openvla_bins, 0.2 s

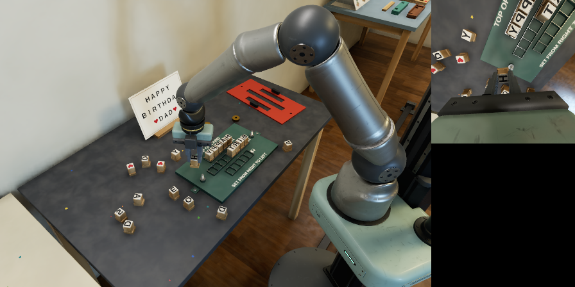R -64 44 980, 0 74 67, 99 9 -9, 21. Base. Camera 786, 0 -74 -68

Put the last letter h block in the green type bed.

164 110 151 128 164 163 0 128 128 128
